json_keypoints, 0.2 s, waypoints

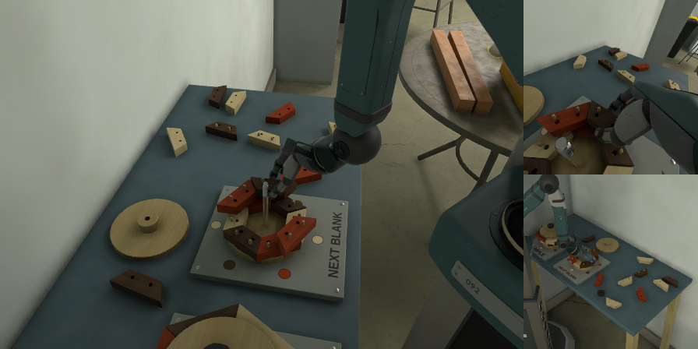R 141 -425 79, 49 -20 -85, -53 -84 -11, 18, tips 18 24 124, 18 69 125, 6 45 63. Base. Camera 490 46 631, -42 -62 -66, -82 57 -1
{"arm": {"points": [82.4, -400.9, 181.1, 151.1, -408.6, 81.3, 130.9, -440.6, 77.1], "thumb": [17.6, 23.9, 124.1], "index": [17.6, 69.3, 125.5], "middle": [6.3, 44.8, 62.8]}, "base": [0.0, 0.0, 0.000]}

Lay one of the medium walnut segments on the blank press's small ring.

{"arm": {"points": [83.4, -399.0, 172.4, 148.1, -414.0, 71.8, 136.0, -433.3, 69.5], "thumb": [20.2, 48.5, 116.5], "index": [18.5, 43.7, 116.9], "middle": [6.3, 44.8, 62.7]}, "base": [-0.1, 0.0, 0.000]}
